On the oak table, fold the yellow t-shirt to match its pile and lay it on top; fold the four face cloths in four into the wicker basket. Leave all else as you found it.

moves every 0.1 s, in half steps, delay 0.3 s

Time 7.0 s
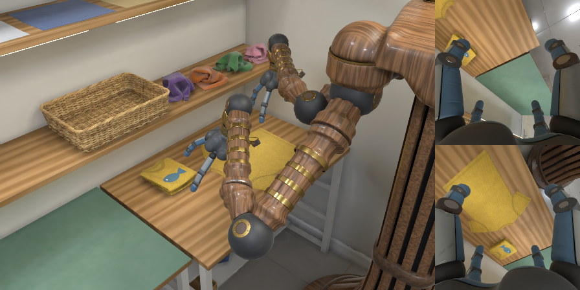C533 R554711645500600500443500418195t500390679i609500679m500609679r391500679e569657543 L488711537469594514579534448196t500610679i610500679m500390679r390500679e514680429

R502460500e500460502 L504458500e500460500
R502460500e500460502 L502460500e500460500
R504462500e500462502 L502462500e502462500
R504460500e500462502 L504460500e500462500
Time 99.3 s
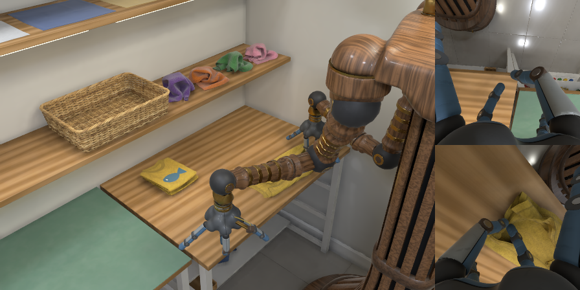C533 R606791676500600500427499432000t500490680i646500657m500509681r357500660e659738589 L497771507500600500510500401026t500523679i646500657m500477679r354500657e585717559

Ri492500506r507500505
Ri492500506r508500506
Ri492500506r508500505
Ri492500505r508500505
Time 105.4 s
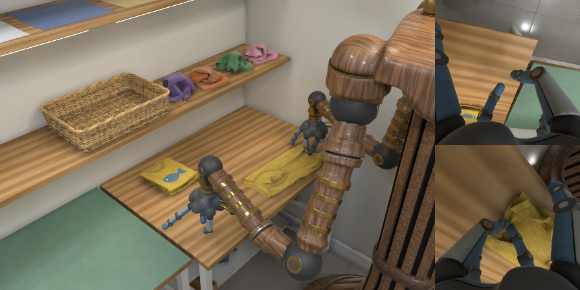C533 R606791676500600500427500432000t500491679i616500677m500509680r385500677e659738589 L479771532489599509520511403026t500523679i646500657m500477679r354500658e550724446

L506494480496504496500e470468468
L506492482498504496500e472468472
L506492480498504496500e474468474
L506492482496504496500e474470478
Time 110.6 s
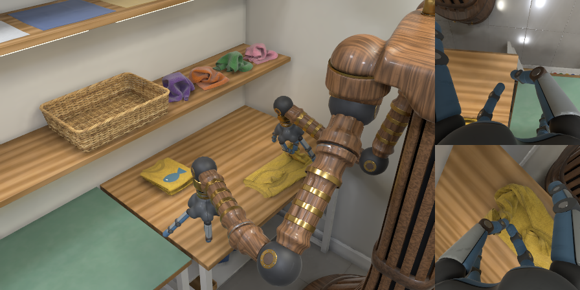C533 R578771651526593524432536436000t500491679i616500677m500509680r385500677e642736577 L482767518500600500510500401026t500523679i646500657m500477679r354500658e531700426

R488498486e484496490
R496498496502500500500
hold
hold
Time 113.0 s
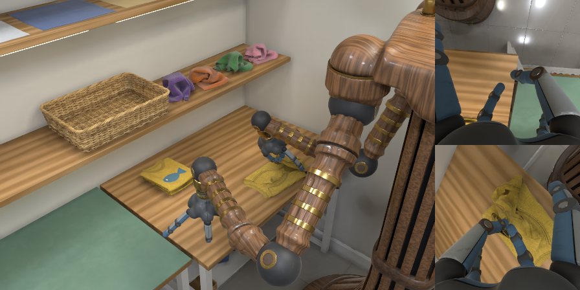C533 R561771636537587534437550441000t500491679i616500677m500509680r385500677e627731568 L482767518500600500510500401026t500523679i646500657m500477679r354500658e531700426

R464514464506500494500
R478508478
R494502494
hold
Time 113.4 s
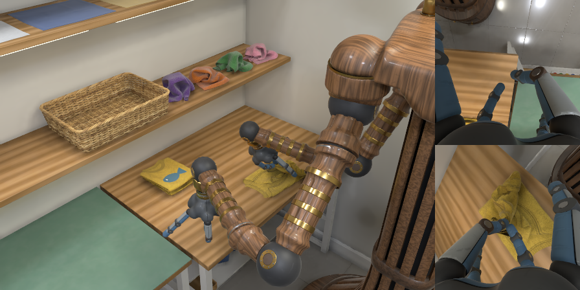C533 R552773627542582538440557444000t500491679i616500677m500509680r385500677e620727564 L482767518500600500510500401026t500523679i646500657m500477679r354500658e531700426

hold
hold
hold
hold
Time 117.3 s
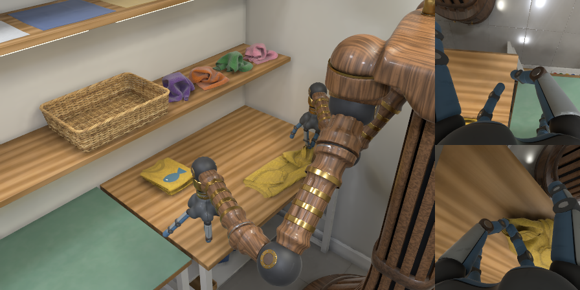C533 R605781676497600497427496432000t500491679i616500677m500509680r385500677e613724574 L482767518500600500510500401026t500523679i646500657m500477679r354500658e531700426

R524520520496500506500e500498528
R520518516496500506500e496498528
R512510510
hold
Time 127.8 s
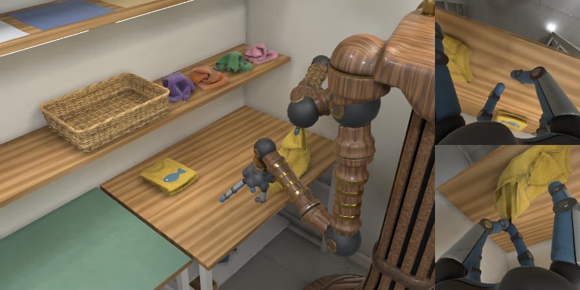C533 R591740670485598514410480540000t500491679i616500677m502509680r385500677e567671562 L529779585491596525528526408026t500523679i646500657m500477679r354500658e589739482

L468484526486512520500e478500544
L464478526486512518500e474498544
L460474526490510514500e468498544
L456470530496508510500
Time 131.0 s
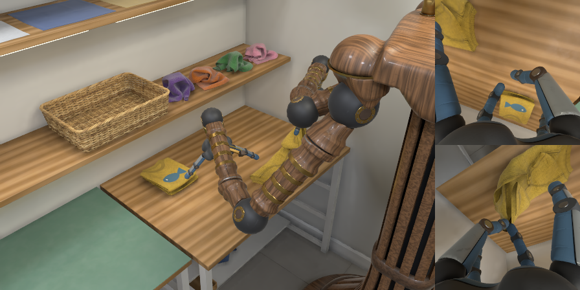C533 R591740670485598514410480540000t500491679i616500677m502509680r385500677e567671562 L496756595511597520519518403026t500523679i646500657m500477679r354500658e517717485

L492508456494524508500e476472464
L494512456494522508500e478474466
L496512456492520506500e482476468
L498512458492520506500e484476470
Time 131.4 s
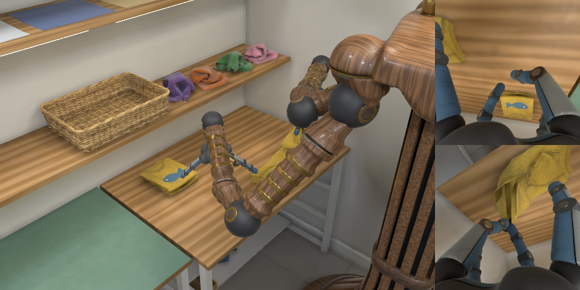C533 R591740670485598514410480540000t500491679i616500677m502509680r385500677e567671562 L492757586505599515497515401026t500523679i646500657m500477679r354500658e511711476

L500512460492518504500e486476472
L500512460494516502500e488480474
L500510460494514502500e488480474
L502510464494512502500e490482478
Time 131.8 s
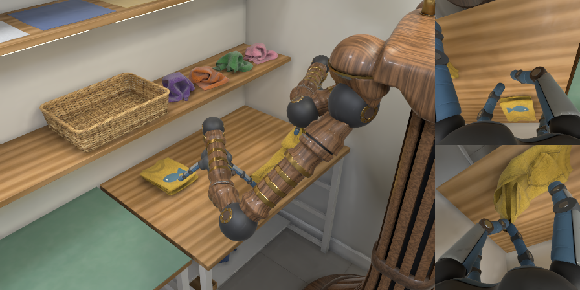C533 R591740670485598514410480540000t500491679i616500677m502509680r385500677e567671562 L491761576502600510480510403026t500523679i646500657m500477679r354500658e508706468

L502510468494512502500e492484482
L504510470494512500500e494486484
L504506472496510500500e494488486
L504504476496506502500e496490488
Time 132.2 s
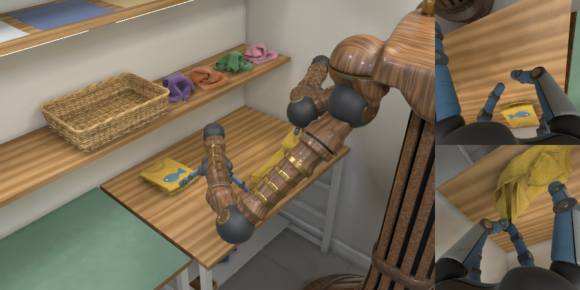C533 R591740670485598514410480540000t500491679i616500677m502509680r385500677e567671562 L490763568500600505469505405026t500523679i646500657m500477679r354500658e506701461

L502504480496506502500e496492492
L502504484e496492494
L504502490498504500500
L504500494
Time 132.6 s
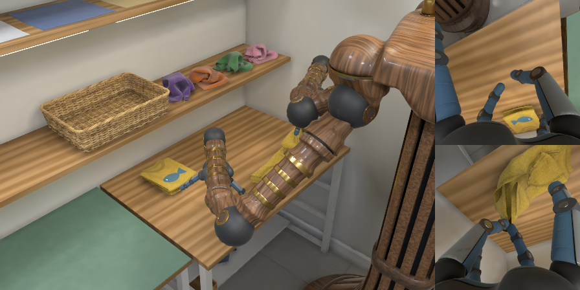C533 R591740670485598514410481540000t500491679i616500677m502509680r385500677e567671562 L490766561500600502462502407026t500523679i646500657m500477679r354500658e505699457

hold
hold
hold
hold
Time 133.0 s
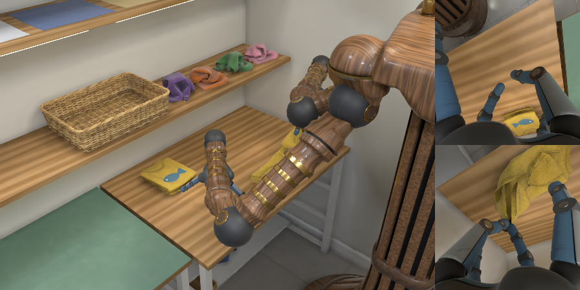C533 R591740670485598514410480540000t500491679i616500677m502509680r385500677e567671562 L490767559500600500459500409026t500523679i646500657m500477679r354500658e505698455

L514500512500502500500t500495500m500505500
L524502524500504500500
L532502534500506500500t500495500m500505500
L536502538500506500500t500497499i499500501m500505498r501500500
L540504544500506500500t500492495i495500505m500513493r504500503
L544504548500506500500t500498499i500500501m500503498r500500499
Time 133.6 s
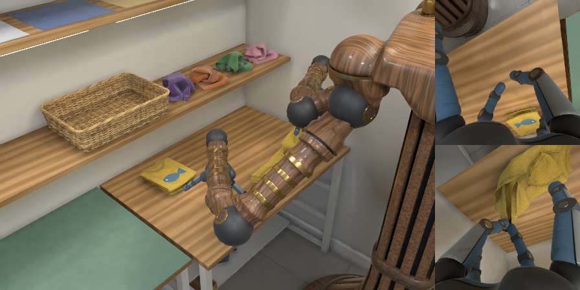C533 R591740670485598514410480540000t500491679i616500677m502509680r385500677e567671562 L493767561500600500458500409020t500519679i646500657m500480679r354500658e504698458

L548504552500508500500t500496498i496500504m500506497r503500503
L550504556500508500500t500494497i495500504m500508495r506500505
L554504560500508500500t500493496i491500507m500510494r508500506
L558504564500510500500t500496498i491500507m500506497r508500506
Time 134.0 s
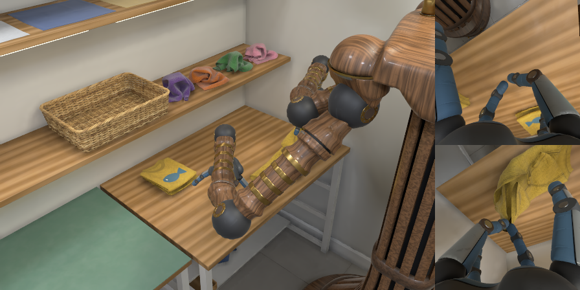C533 R591740670485598514410481540000t500491679i616500677m502509680r385500677e567671562 L501768571500600500454500411004t500513676i644500659m500489675r357500659e503701467

L562504566502510502500t500507504i510500491m500490506r493500494
L564504568502510502500r492500494
L570502572502510500500r491500493
L572502574502510500500i507500494e508504586
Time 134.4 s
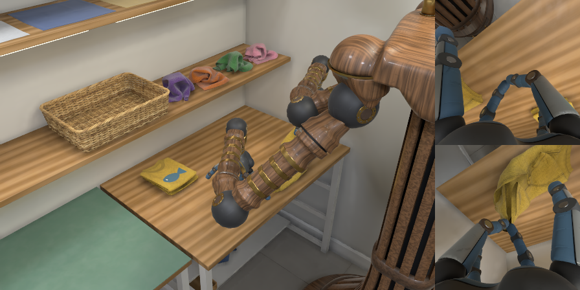C533 R591740670485598514410481540000t500491679i616500677m502509680r385500677e567671562 L513769584501600499448500415000t500509674i633500668m500494672r364500665e503704481

L570504574502510500500t500501501i503500497e510500586
L566506570502508500500i505500496e514500584
L562510564502508500500i502500498
L556516558502508500500
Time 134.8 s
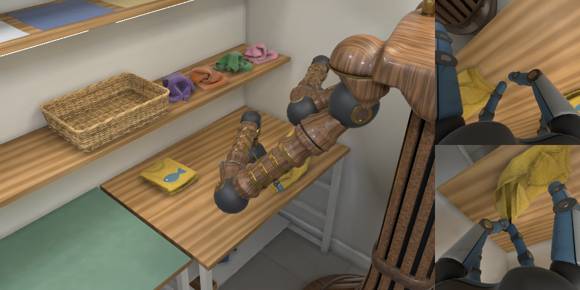C533 R591740670485598514410480540000t500491679i616500677m502509680r385500677e567671562 L527770600500600499441500419013t500516678i642500661m500484678r354500658e504706499

L546526548502508500500
L536534536502508500500
L526540526502508500500
L518544518502506500500
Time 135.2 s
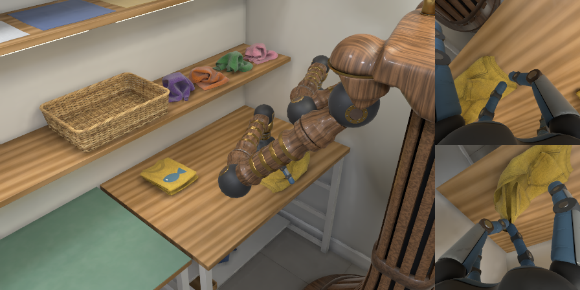C533 R591740670485598514410481540000t500491679i616500677m502509680r385500677e567671562 L540773615500600499436500423014t500517679i646500658m500484678r354500657e508706516

L512544510502504500500
L508540506502504500500
L504528504
L502516500
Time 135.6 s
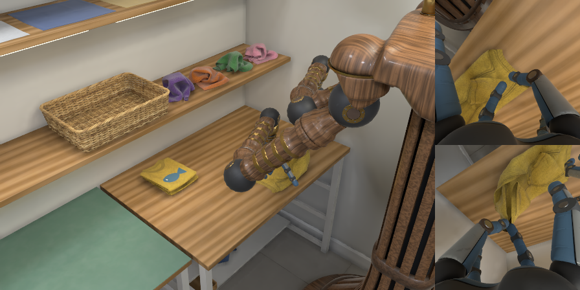C533 R591740670485598514410480540000t500491679i616500677m502509680r385500677e567671562 L546782621500600499432500427014t500517679i646500658m500484678r354500657e512708523

L502510498
L502510498
L502510500
L500510500
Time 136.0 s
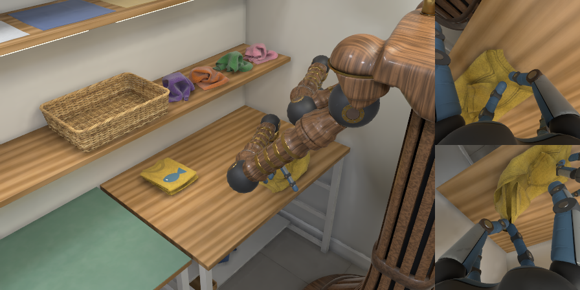C533 R591740670485598514410480540000t500491679i616500677m502509680r385500677e567671562 L547789622501600500431500428014t500517679i646500658m500484678r354500657e515709524

hold
hold
hold
R500508498500494498500 L496500494m500499501
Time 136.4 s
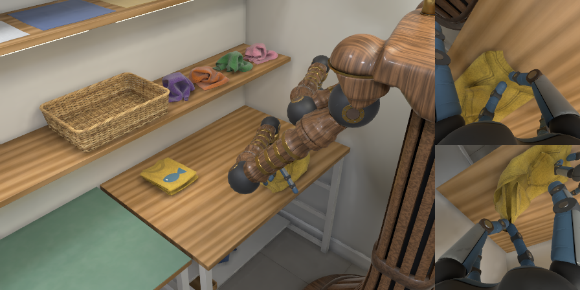C533 R591740670485598514410480540000t500491679i616500677m502509680r385500677e567671562 L547792622500600500431500428013t500516679i646500658m500484678r354500657e515710523

R498516494500488498500 L490500490
R496520492500484498500 L488500486
R494522490500482498500 L486500482e488494490
R496526490500480496500 L482500480t500502500
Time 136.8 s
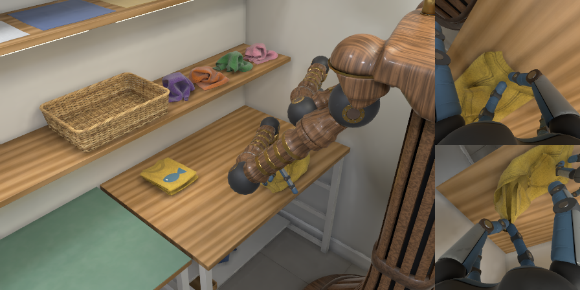C533 R591742670486598514409481537000t500491679i616500677m502509680r385500677e567672561 L546792621500600500431500428013t500516679i646500658m500483679r354500657e515710523

R494528490500478496500 L480500480
R494530488498478496500e512522496 L480500480m501500500
R494532488498476496500e512522498 L478500478
R492536490500474496500e516526496 L476500476t500500501
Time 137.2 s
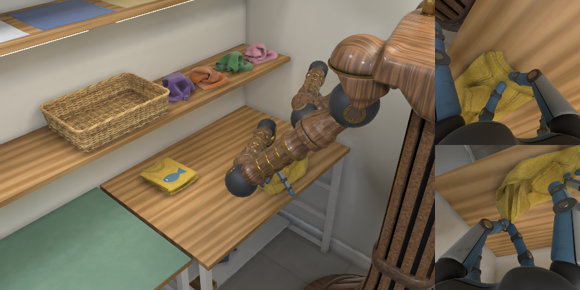C533 R589747668486598512404484523000t500491679i616500677m502509680r385500677e570677560 L543791618500600501431501428015t500517679i646500658m500483679r354500657e513709519

R492538490500472496500 L476500474t500499500
R492538488498472496500 L476500474
R494540486498472496500 L474500474
R494540488500472496500 L474500474m499500500
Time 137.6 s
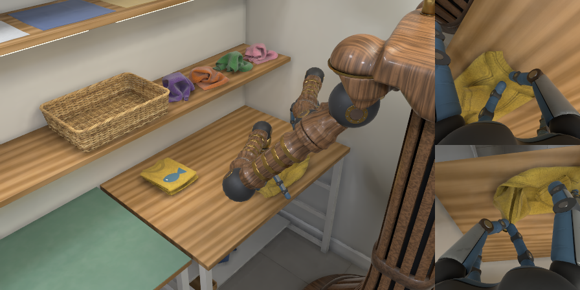C533 R587755665488599508401488504000t500491679i616500677m502509680r385500677e573682558 L537791613501600501431501428015t500517679i646500658m501483679r354500657e511709513

R494542490500470494500 L474500474
R494542490500470494500e522528500 L474500474
R496542490498472496500 L474500476
R498540494498472496500 L474500476
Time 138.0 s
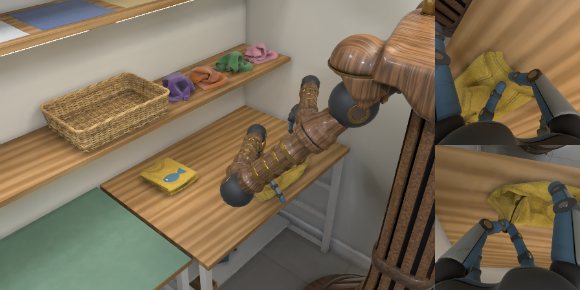C533 R585764662491599505402492482000t500491679i616500677m502509680r385500677e579690556 L531792607501600501431501428014t500516678i646500658m500483679r354500657e509709507

R500540496500472496500 L476500476
R500538498500474496500 L476500476t500501501m500500501
R502536500500474496500 L478500478
R502534500500476496500e516522510 L480500480
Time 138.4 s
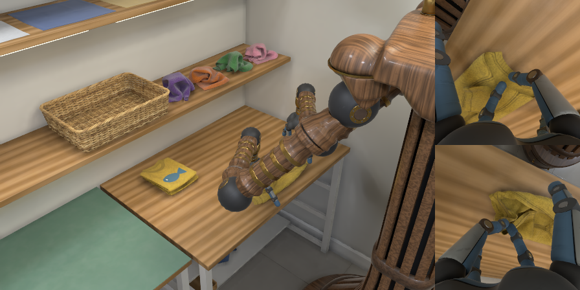C533 R584774661494600502408495461000t500491679i616500677m502508680r385500677e584697555 L525792602500600501431501428014t500516678i646500658m500483679r354500657e507708501

R504532502498478496500 L482502480
R506528504498480498500 L484502482
R506526504500482498500 L484500484
R506522502500484498500 L486502486m500500499
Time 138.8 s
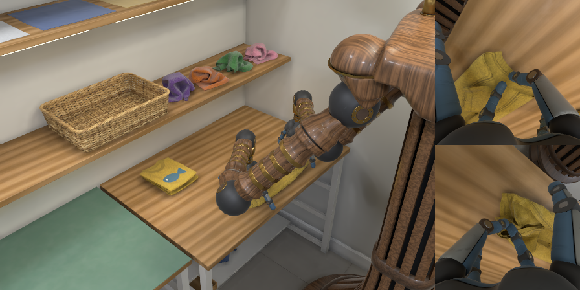C533 R584782660498600501417498444000t500491679i616500677m502508680r385500677e589703556 L520791597501600501431501428014t500517679i646500658m500483679r354500657e505707495

R504520502500488498500 L488502488
R502510502500494500500 L494500492
hold
L502500500t500502501
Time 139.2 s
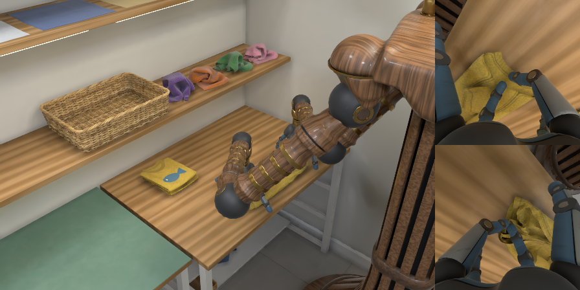C533 R585788661500600500425500433000t500491679i616500677m502508680r385500677e593707558 L516792594501600501431501428013t500516679i646500658m500484679r354500657e505706491

R504500500
Rt500532476m498455461 Lt500503501
Rt500522483i508500496m498467473r492500496
Rt500502494i520500488m498493491r483500491
Rt500487499i521500487m498513498r475500484 Lt500503501
Rt500485501i516500489m498517500r483500489
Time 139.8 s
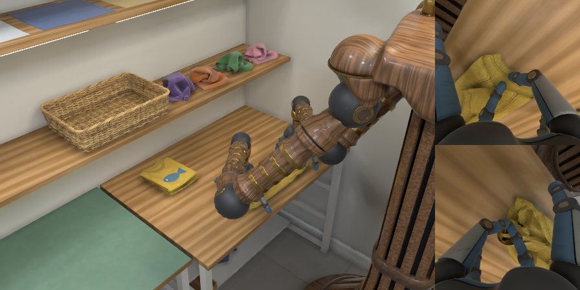C533 R585789661500600500426500432000t500491679i616500677m502508680r385500677e594708558 L516792593500600500431500428012t500516678i646500658m500484678r354500657e504706491

Rt500485503i513500490m498519503r487500490
Rt500494501i510500492m500509502r492500494 Lt500503502m500499501
Rt500499500m500502501r494500495
Rt500502500
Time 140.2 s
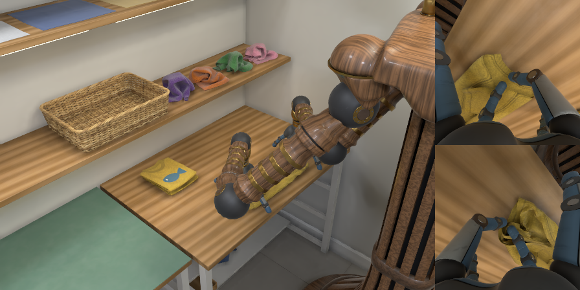C533 R585789661500600500426500432015t500481678i636500665m500516676r363500664e594708558 L516792593500600500431500428013t500516678i646500658m500484678r354500657e504706491

hold
Rt500501500
hold
hold
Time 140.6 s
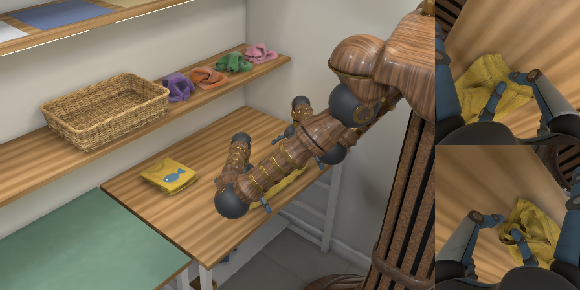C533 R585789661500600500426500432030t500475679i645500658m500525679r355500658e594708558 L516792593500600500431500428013t500517679i646500658m500484679r354500657e504706491

hold
R506484502
R508470506e490492506
R506462506e488488506 Lm500498501
R504458504e488488504
R494456496e486486498
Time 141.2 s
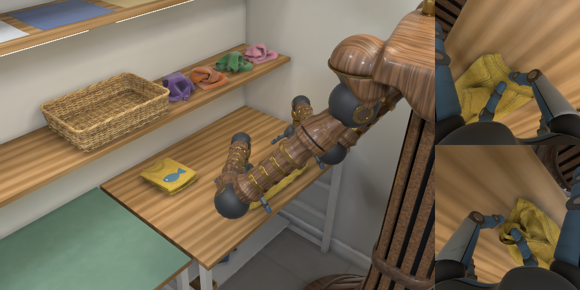C533 R585788662500600500426500432028t500476679i646500658m500524679r354500657e594708558 L516792593500600500431500428013t500516679i646500658m500484679r354500657e504706491

R484458488e484484492
R472462478e486482484
R464466472e486480480
R458472470500498500500e486480478 Lm501498501
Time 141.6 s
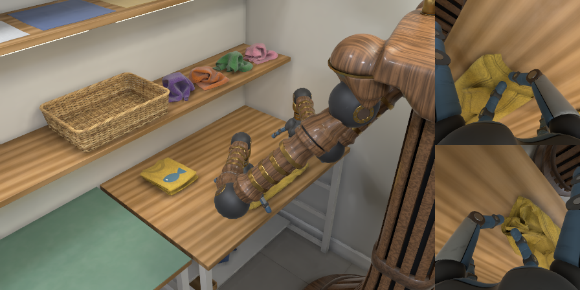C533 R585779662500600500426500432028t500476679i646500658m500524679r354500657e591706558 L516792593500600500431500428014t500517679i646500658m500484679r354500657e504706491

R458476470e488482478 L502500500
R464480472e490482482 Lt500504502
R470484478 Lm500498501
R484492488
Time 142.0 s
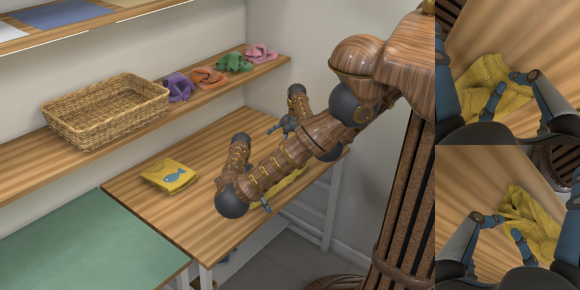C533 R577771656500600500427500432028t500476679i646500658m500524679r354500657e589701553 L516792593500600500431500428014t500517679i646500658m500484679r354500657e504706491

hold
hold
L502492500500494500500t500506501m500495501
L502484500500486500500t500511501m500491501
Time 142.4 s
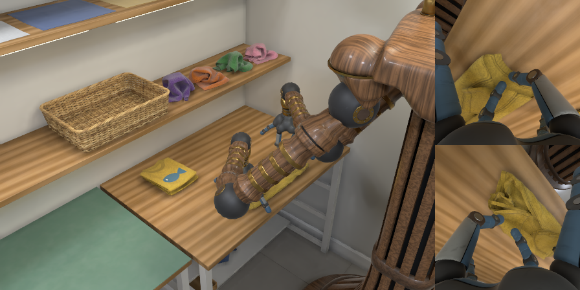C533 R570768652500600500427500432028t500476679i646500658m500524679r354500657e587699549 L516792593500600500431500428014t500517679i646500658m500483679r354500657e504706491

L504478502500480500500t500507500m500494500
L504474502500476502500t500501499m500497499
L504470500500472502500t500497499m500500499e504504502
L504468500500470500500
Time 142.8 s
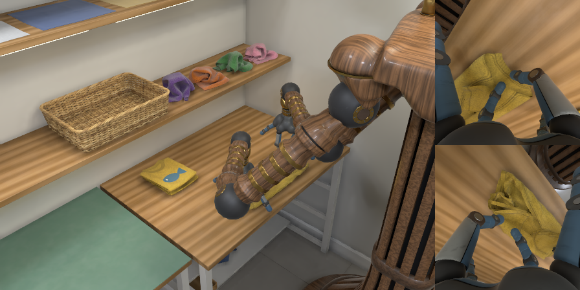C533 R570768652500600500427500432028t500476679i646500658m500524679r354500657e587699549 L515790593501600500435500424024t500523680i646500658m500479680r354500657e505707491

L504466502500468500500
L504468502498468500500
L504466502500468500500
L504468502500470500500
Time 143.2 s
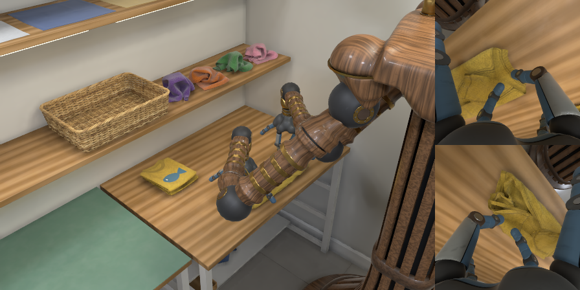C533 R570768652500600500427500432028t500476679i646500658m500524679r354500657e587699549 L516784594500600500452500412027t500523679i646500658m500477679r354500657e506708490

L504470500500472500500
L504472502500474500500
L504478502498478500500
L504482502498484500500
